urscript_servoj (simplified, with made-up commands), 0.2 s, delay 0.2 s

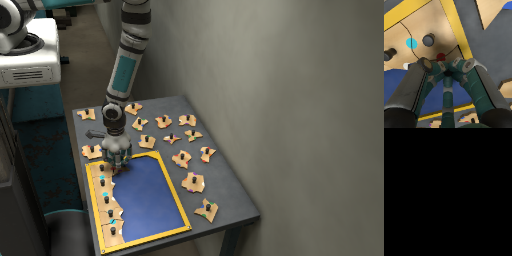R joints 18 68 129 0 -17 -31, 310 -82 879, 0 0 -100, 98 21 0, 10, tips 0 -13 146, 12 -4 146, 8 11 145, -8 11 146, -12 -4 146. Torso joints 966. Base. Camera 219 -977 1751, 31 73 -62, 94 -32 9
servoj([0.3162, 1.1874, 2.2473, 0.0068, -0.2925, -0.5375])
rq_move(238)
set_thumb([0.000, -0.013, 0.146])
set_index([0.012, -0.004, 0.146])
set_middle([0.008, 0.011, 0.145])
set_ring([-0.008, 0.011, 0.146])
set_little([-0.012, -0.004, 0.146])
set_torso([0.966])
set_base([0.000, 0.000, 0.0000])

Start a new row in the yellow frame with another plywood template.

servoj([0.3152, 1.1993, 2.2415, 0.0066, -0.2991, -0.5364])
rq_move(241)
set_index([0.013, -0.004, 0.146])
set_middle([0.008, 0.011, 0.144])
set_little([-0.013, -0.003, 0.146])
